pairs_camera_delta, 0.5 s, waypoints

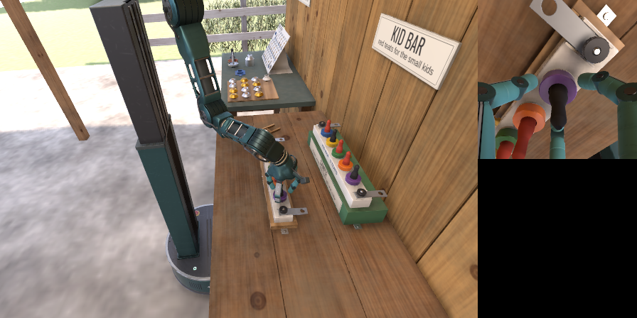R 149 117 891, 6 77 64, -98 16 -11, 56, tips 0 -35 152, 31 18 152, -32 19 152. Base. Camera 747, -5 -77 -64

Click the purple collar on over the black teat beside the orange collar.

position x=-44 y=-95 z=-30 rotation rx=+0.0 ry=-0.2 rz=+0.2 grip=+14 thumb thumb_x=+0 thumb_y=-7 thumb_z=+1 index index_x=+6 index_y=+4 index_z=+0 middle middle_x=-5 middle_y=+3 middle_z=+0 | base forward=+0 left=+0 turn_left=+0.0
